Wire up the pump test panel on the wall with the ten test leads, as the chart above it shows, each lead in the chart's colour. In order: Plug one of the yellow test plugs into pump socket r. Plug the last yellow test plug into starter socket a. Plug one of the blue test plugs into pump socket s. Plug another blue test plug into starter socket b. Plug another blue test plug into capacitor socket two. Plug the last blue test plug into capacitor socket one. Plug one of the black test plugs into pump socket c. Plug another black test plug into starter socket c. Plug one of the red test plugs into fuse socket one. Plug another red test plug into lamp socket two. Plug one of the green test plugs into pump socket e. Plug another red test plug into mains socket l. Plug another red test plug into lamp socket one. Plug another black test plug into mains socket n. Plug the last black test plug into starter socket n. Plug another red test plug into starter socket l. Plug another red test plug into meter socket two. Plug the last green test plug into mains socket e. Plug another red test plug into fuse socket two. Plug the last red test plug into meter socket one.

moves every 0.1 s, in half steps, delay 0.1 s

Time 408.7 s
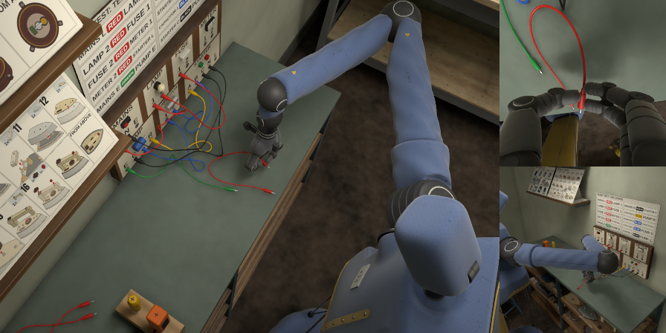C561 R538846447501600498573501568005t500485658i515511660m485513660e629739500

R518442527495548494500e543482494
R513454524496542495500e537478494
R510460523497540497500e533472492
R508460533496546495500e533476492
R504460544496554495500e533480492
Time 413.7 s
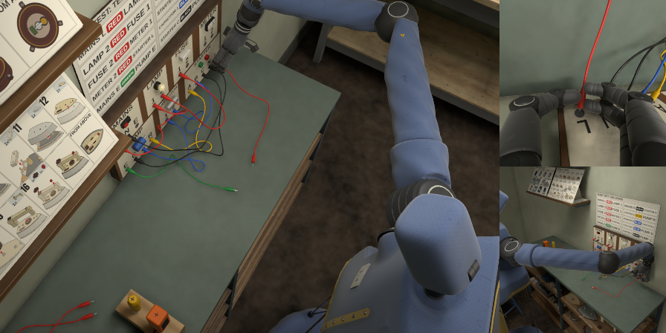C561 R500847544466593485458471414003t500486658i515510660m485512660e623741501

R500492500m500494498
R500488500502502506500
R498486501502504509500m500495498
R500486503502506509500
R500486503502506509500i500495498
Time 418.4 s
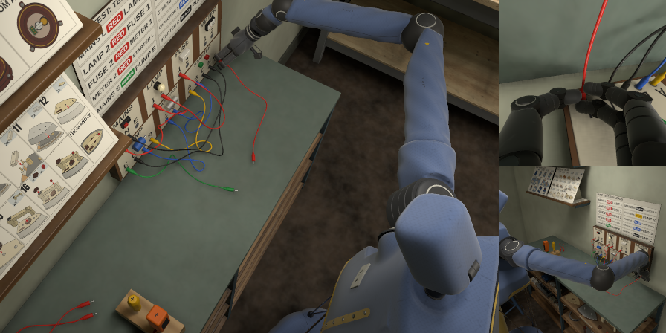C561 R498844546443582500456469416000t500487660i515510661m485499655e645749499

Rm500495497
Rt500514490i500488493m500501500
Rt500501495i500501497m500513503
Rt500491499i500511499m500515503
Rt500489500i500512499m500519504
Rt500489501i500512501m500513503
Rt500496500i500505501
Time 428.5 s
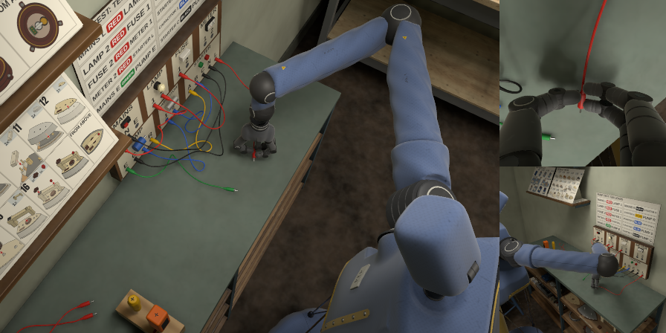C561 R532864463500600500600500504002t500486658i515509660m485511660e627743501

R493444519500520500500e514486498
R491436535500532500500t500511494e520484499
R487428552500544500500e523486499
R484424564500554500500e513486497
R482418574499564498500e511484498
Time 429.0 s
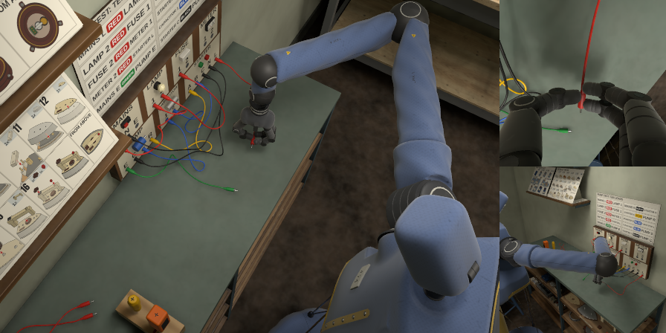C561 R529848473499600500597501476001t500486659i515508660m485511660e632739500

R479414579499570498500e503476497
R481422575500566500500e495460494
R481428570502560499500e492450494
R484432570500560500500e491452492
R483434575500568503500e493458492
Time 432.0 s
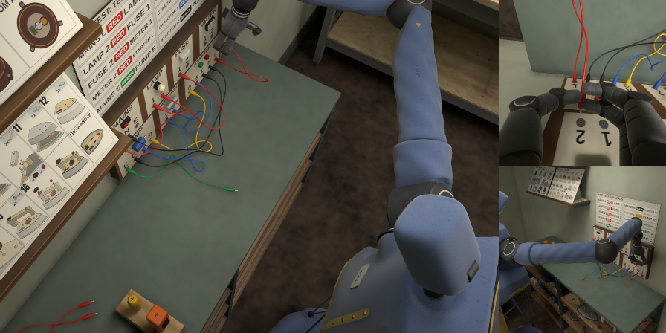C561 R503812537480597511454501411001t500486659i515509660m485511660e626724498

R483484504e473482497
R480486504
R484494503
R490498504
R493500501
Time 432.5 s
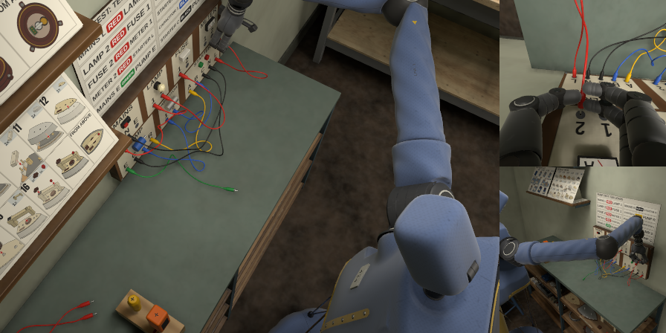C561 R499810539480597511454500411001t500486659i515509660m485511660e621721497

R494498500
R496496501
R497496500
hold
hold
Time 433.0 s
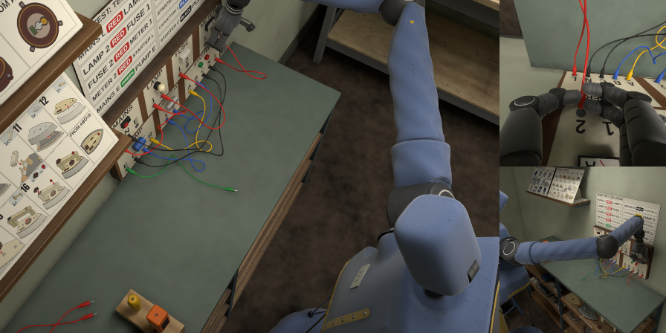C561 R498811539480597511454501411001t500486659i515509660m485511660e619721497

hold
hold
R497498500
hold
hold
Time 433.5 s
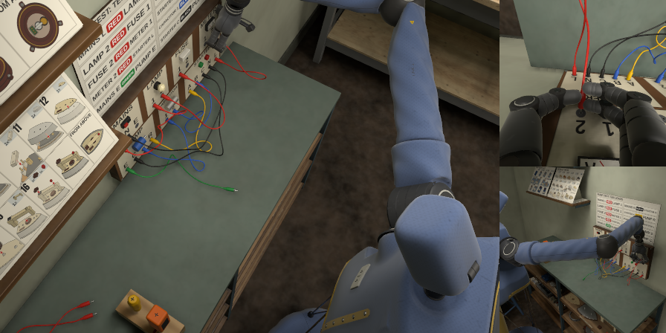C561 R498811539480597511454501411001t500486659i515509660m485512660e619721497

hold
hold
R499492498501500502500t500509495
R499490498t500508496i500493496m500492497
R499486498502500506500t500507496i500494497m500493497
R496484498505502509500t500506496
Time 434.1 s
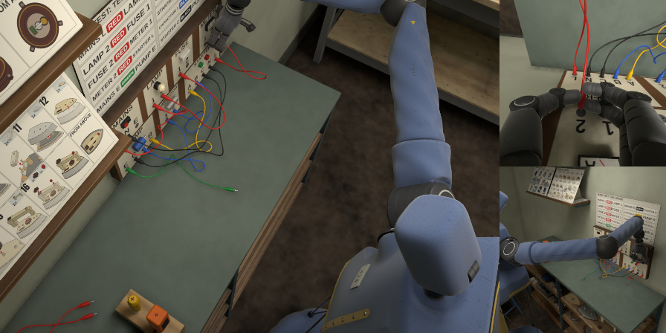C561 R498810539478597512454501411001t500486659i515508660m485511661e621722497

R496484498504502510500t500506496i500495497m500494497
R494484500504500510500
R492484499504498507500t500506497
hold
R493490498503500503500i500496498
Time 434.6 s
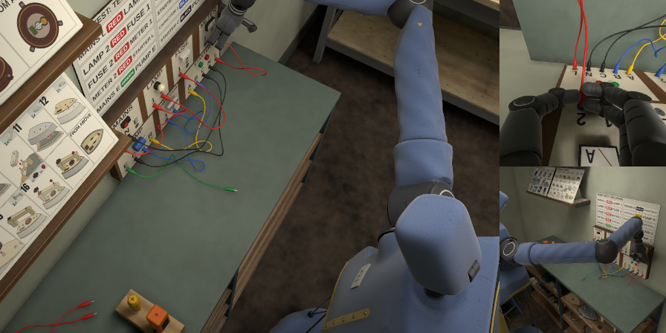C561 R497808540472595515454500411002t500485660i515508660m485511661e626723498

R493490498m500495497
hold
hold
hold
hold
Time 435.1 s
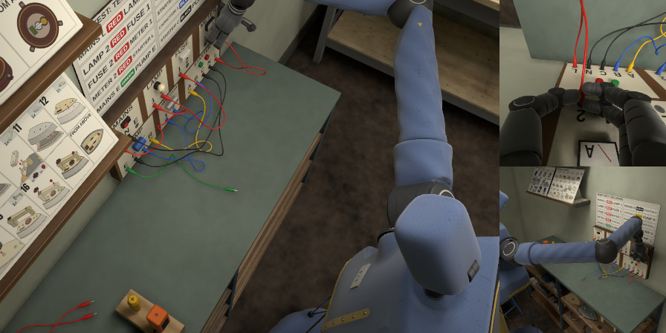C561 R496808540471594516454501411002t500485660i515508660m485511661e626724498

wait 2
R497494497t500511493i500492496m500492496
R496492498t500517489i500488493m500487493
R493490498500500503500t500521486i500485491m500484491
R490490498502500506500m500484490
R490488498504498507500t500521485i500484491
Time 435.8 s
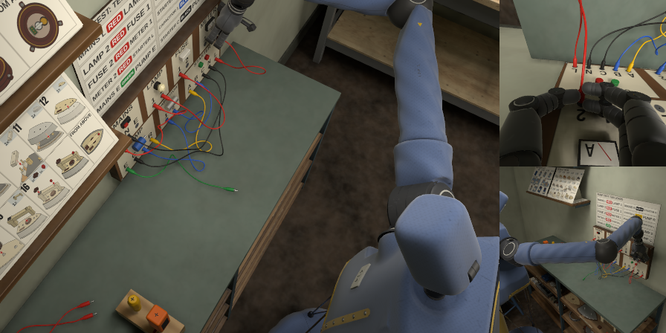C561 R496807540471594516453500412002t500485660i515508660m485511661e627724498

R489486499506498510500m500483490
R487488498506500513500
R486490499508500515500t500521485i500482490m500494498
R486492499508498515500e530530503
R484492500508498515500e530534503
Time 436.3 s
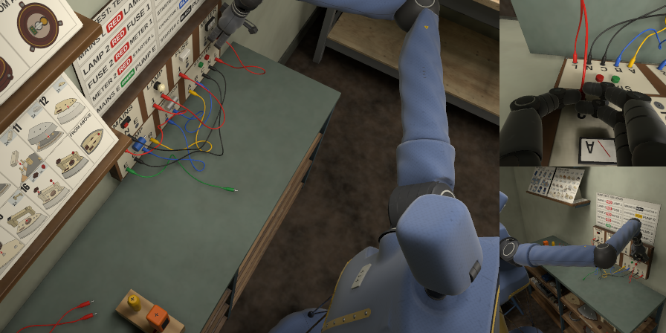C561 R496807540463591520453501412000t500486660i515509661m485499655e634729498

R487494501506498513500t500522484i500481489m500495497e527534503
R489492496506498513500
R487492498
hold
hold
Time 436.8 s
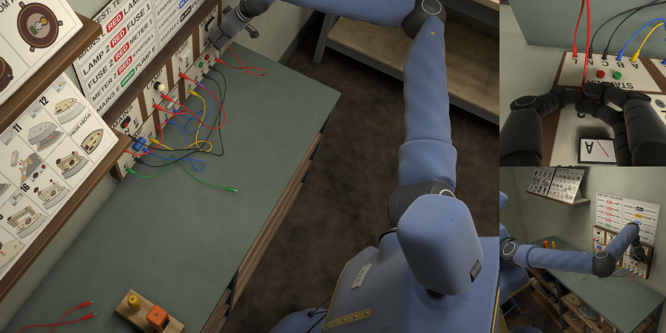C561 R495807541456587524453500412000t500486661i515509661m485498655e639734499

R495492497
R502494496503498503500
R505496496
hold
hold
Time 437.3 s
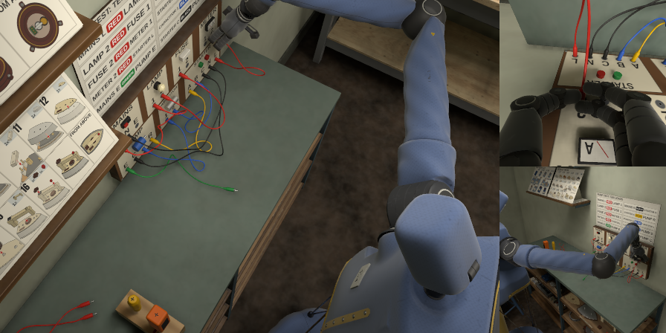C561 R495808541455586524453501412000t500486661i515509661m485498655e640735499

Rt500519486i500483490m500497497
Rt500508493i500495495m500507501
Rt500496497i500508498m500514503
Rt500491498i500512499m500520504
Rt500489500i500513500m500518504
Rt500493501i500508501
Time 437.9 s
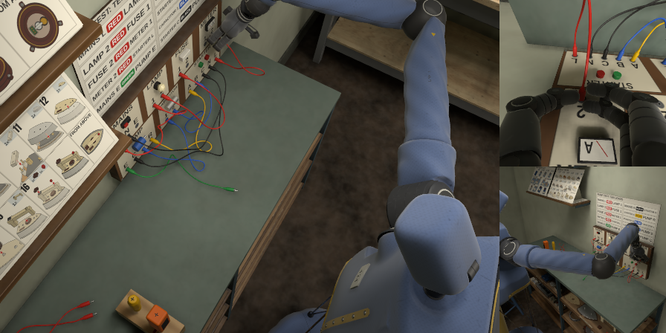C561 R495807540455586524454501411016t500479659i515519660m485517659e641735499

Ri500503500m500505501
hold
hold
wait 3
R511480491
R524464485
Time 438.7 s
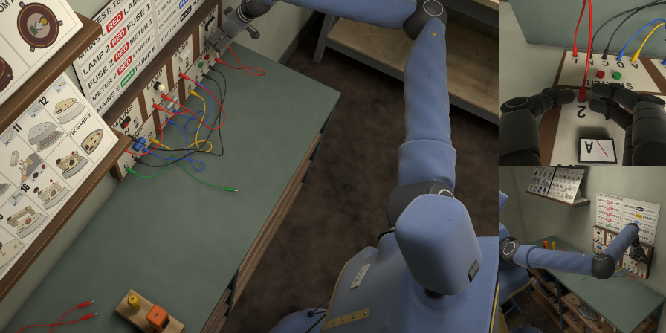C561 R496806540455586524454501411023t500476659i515522660m485521660e642735499

R537454476
R547456469
R560462456500492497500
R569474442505484493500
R569494424511468488500
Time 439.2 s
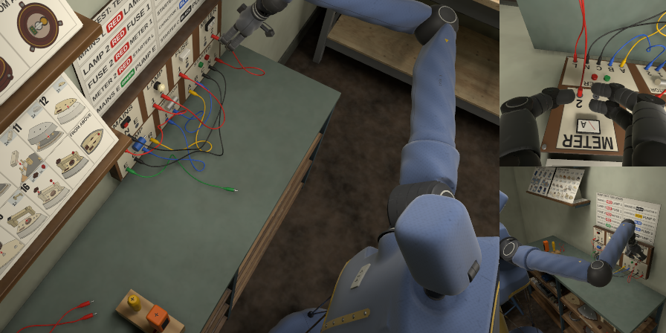C561 R509797531454586523459503409023t500476659i515522660m485521660e654741497

R564514409517450483500
R549528407520440480500
R536534410518438479500
R524536415518436479500
R515536420518436479500
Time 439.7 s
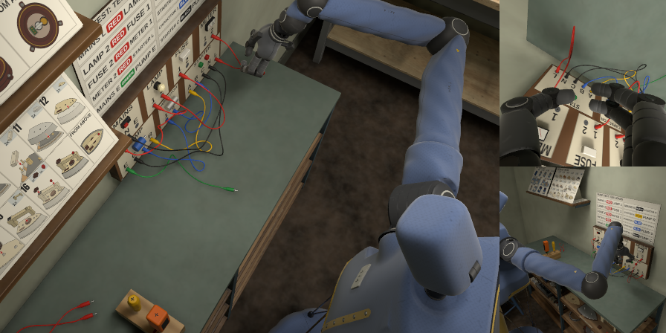C561 R522804509458589516510523403023t500476659i515522660m485521660e662748495

R508534424520438480500
R505534424520438483500
R505536424519438486500
R504534425518438487500
R504534425516438488500
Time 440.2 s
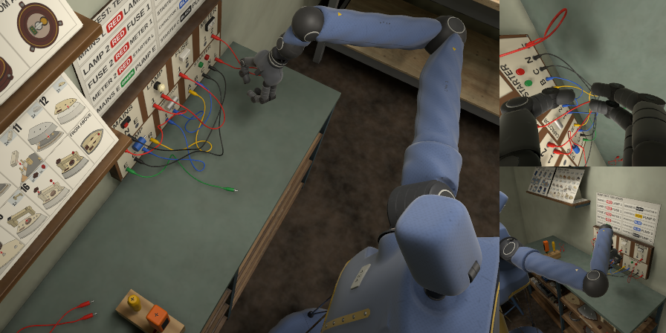C561 R523814489464593512564533430023t500476659i515522660m485521660e659747496

R504534425515438487500e489486502
R504534425515438487500e486482505
R502534424515434487500e478482506
R504538422512434487500e473482505
R505536427509434486500
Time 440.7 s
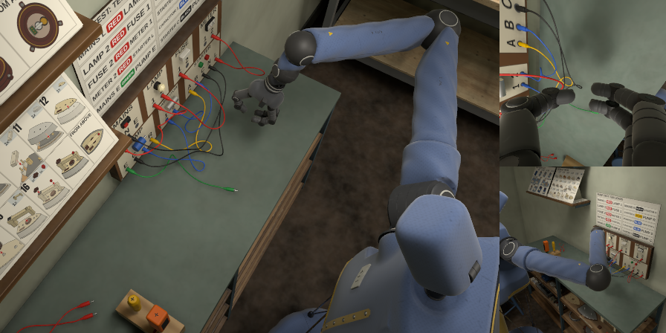C561 R524824470470595505594530482023t500476659i515522660m485521660e652741498

R504534425509432486500
R502534426509432486500
R502534424509432486500
R502536424509432486500e432470504
R501534425508432485500e422462502
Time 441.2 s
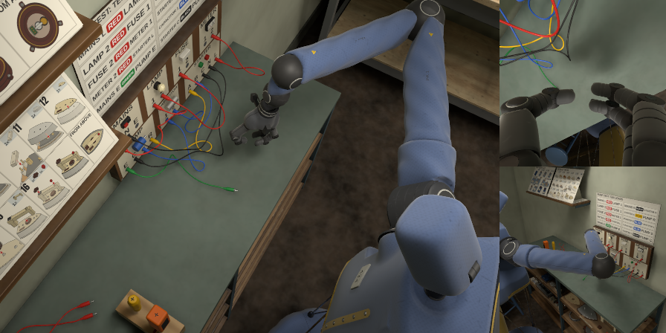C561 R525835451482598499588517544023t500476659i515522660m485521660e635734499

R498534428508430485500e408464498
R493534432509432486500e400468495
R489534435508434488500e401472493
R480530446506438489500
R473528457503444492500
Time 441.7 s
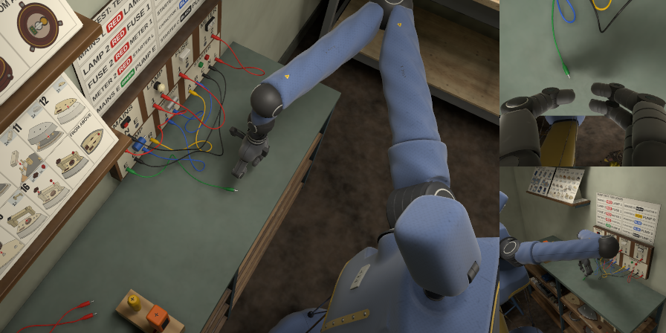C561 R523844434495600500547502588023t500476659i515522660m485521660e607724497

R468530467502452493500
R468534475500460494500
R476536484502472496500e447506491
R486534491500484497500e466510495
R496528493
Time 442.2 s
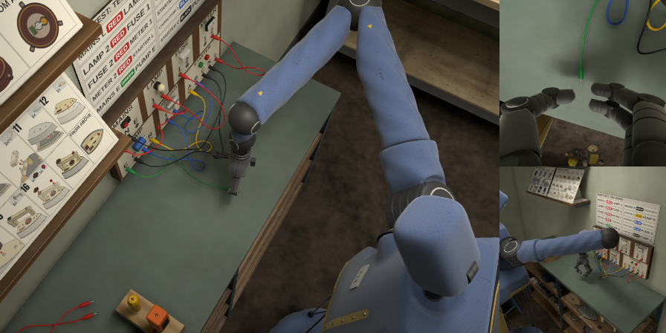C561 R516854429501600500517500599023t500476659i515522660m485521660e589724494

R502518496
R503508497
hold
hold
R490512501501500502500e498528504
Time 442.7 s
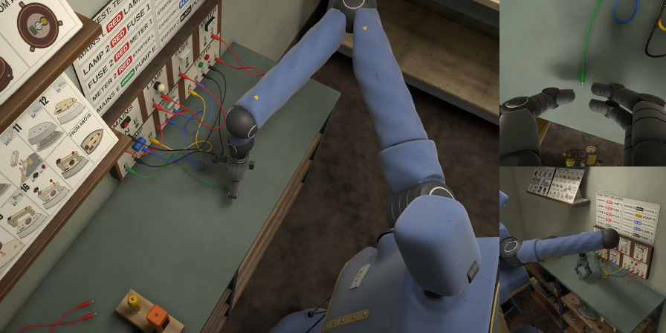C561 R516857428500600500516500599023t500476659i515522660m485521660e588725494

R480526501e494548508
R476534503500498500500
R473534502
R479534500
R489534499
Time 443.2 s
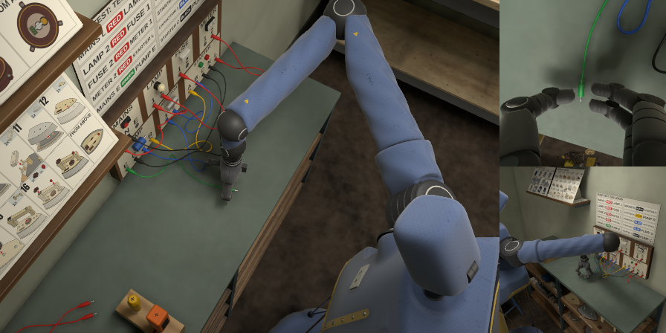C561 R510866429501600500515500599023t500476659i515522660m485521660e582733494

R496528498
R500524497
R502516499
R502512499
R502510499501500502500i500500501
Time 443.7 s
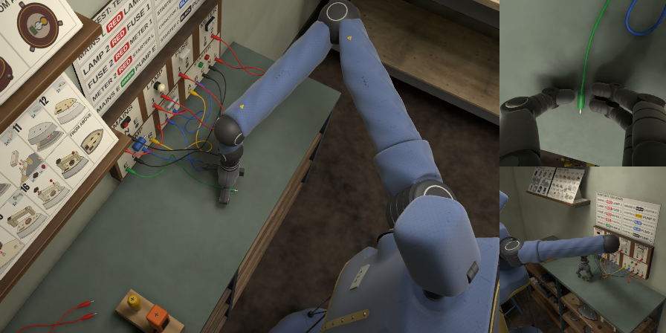C561 R509871429500600500515500599023t500477658i515522659m485521659e580737494

Rt500500501
hold
Rm500501502
hold
R502508499t500502500i500499500m500500501
Rt500504499i500497500m500498500
Rt500507498i500495499m500495499
Rt500508497i500494498m500494498
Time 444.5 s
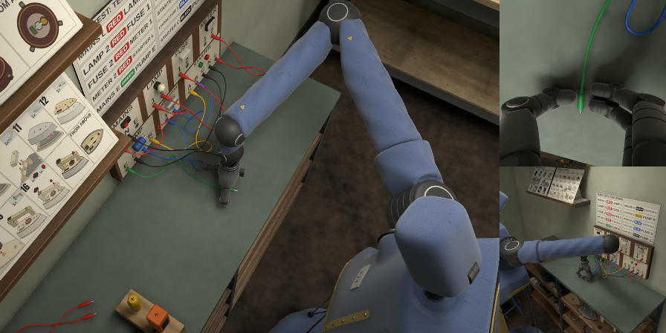C561 R509872430500600501515499599017t500480656i515520658m485520658e580737494

R502498496i500495499
R502488496t500504499i500496500m500496500
R502480496t500503500i500496500m500497500
R503474497t500503500m500496500e508486501
R503470497t500504499i500496499
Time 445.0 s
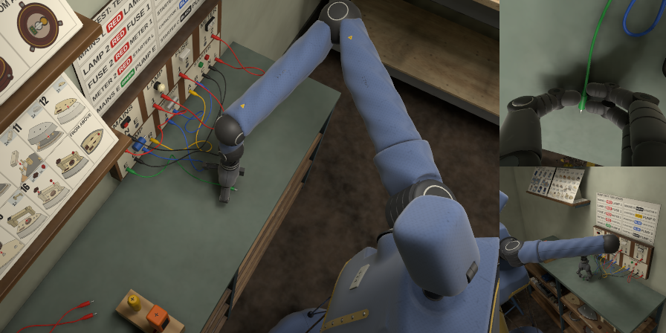C561 R509869430500600501515499599005t500486655i515514657m485514657e581735494

R500466497t500505499m500495500
R500476497i500496499m500495499
Rt500505498i500496499m500494498
Rt500506497i500495499
Rm500493498
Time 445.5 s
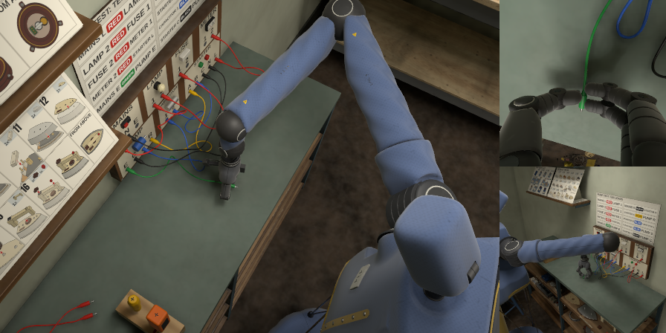C561 R509865430499600500515500599003t500487657i515512658m485514659e582733494

hold
Rt500507497
Ri500495498m500493497
Rt500508496
Rm500492496
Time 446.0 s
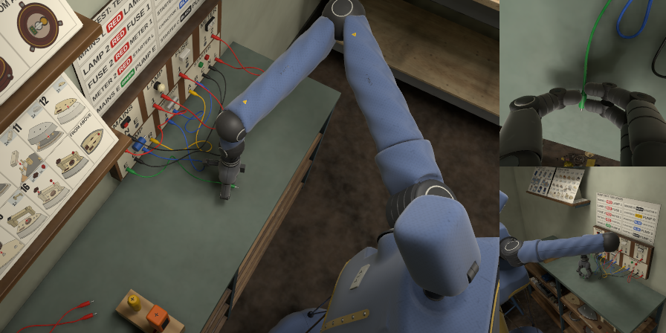C561 R509865430500600501515500599003t500487658i515511658m485513660e582733494

hold
hold
R500480494500506500500
R498462489500514500500t500509495i500493497m500491496
R494454484500526500500
R492454478500538500500e496480495
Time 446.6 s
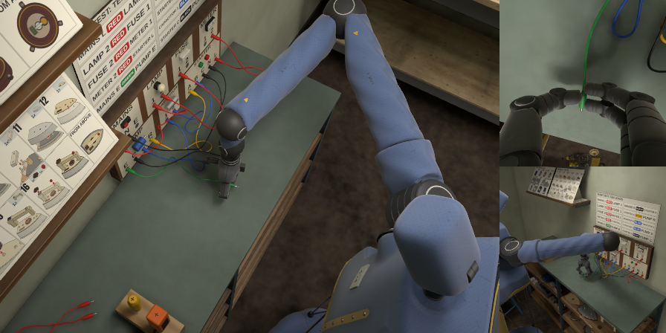C561 R508859428499600500525500597002t500487658i515511659m485513660e583730493

R490456474499548498500t500510494m500490495e492476494
R488454471500554500500
R487452466500560500500
R484450463500566500500
R484450463499568498500e480478489
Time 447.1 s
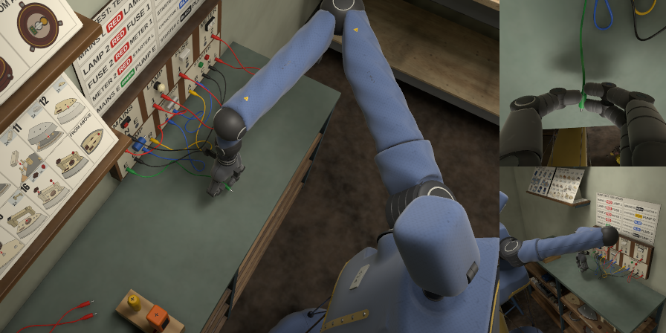C561 R505847421499600501570500572002t500487658i515511659m485513660e578724491

R483448462499572498500e478474487
R486448462499572498500e478470484
R484448463499572498500e479448479
R484450469499572498500e484446479
R482450476497572497500e488466484
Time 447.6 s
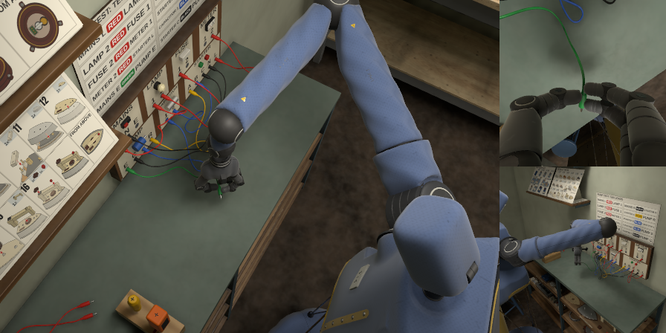C561 R500834412500600500599500513002t500487658i515511659m485513660e571712485

R481454485496570495500e498484494
R479456491493572495500e504492499
R479460500492572494500
R478460508490572495500
R478462517488570495500
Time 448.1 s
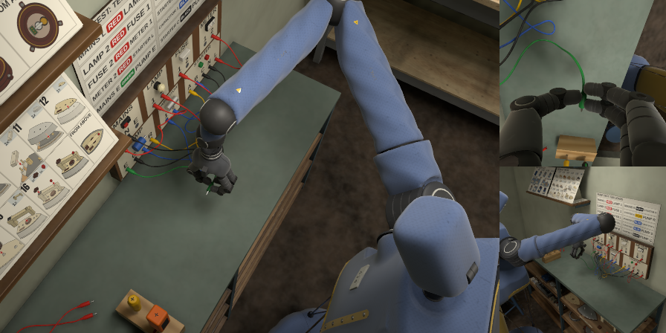C561 R495823411502600494586495449002t500487658i515510659m485513660e573710484

R480464523486570496500e544516523
R478466527486570499500e549518523
R478466527486570502500e558522527
R478466527484572503500e561528527
R478464527484572506500e561530524
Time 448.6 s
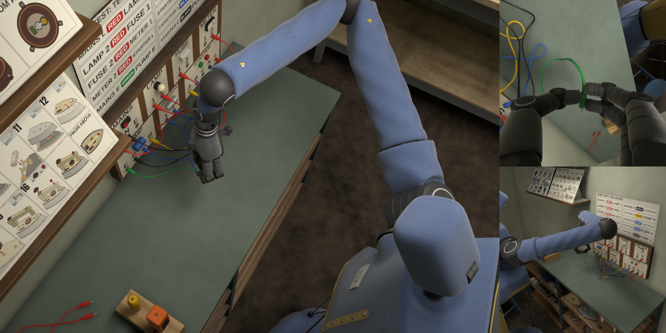C561 R488814418494598481538484409002t500487658i515510659m485513660e586714490

R480466526485570507500e562528523
R478468527487570509500e560526520
R472466529488572511500
R464466534489572509500
R443464541492562509500
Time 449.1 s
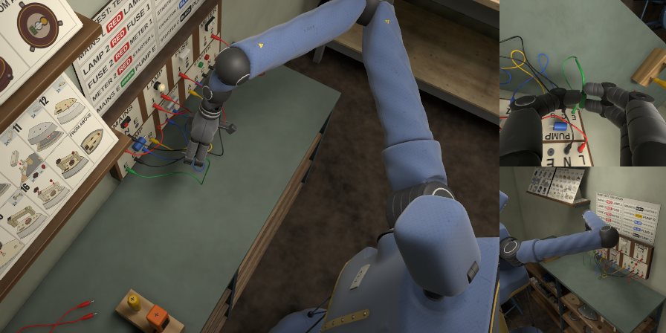C561 R480806426473594480476474407002t500487658i515510659m485513660e598720495

R424470550495548510500e494500500
R416484549498526507500e473496494
R419498544500510503500e458500491
R428514533e452516494
R440524523e456524496
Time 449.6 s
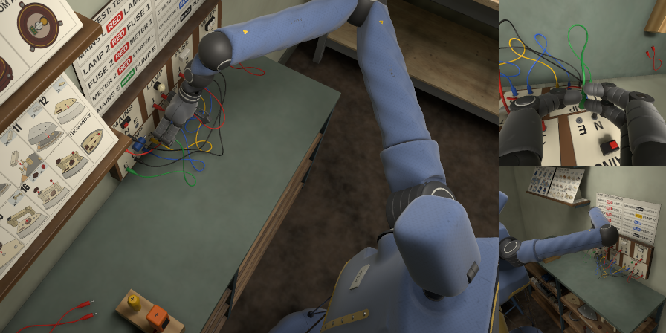C561 R460804439466593485456470416002t500487658i515510659m485513660e589719493

R455528513
R467524508
R479518503
R484510500
hold
